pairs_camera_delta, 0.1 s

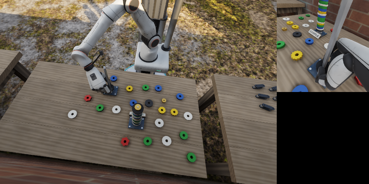R -199 -32 940, 36 35 86, 30 83 -47, 8, tips 27 45 152, 26 87 153, 9 62 102, -14 57 91, -30 56 82. Base. Camera 853, 4 -49 -87

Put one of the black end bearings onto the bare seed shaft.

position x=+0 y=+5 z=+12 rotation rx=+0.3 ry=+0.0 rz=-0.2 grip=+6 thumb thumb_x=-3 thumb_y=-4 thumb_z=+3 index index_x=-1 index_y=+4 index_z=+3 middle middle_x=+0 middle_y=+0 middle_z=+0 ring ring_x=+0 ring_y=+0 ring_z=+0 little little_x=+0 little_y=+0 little_z=+0 | base forward=+0 left=+0 turn_left=+0.0
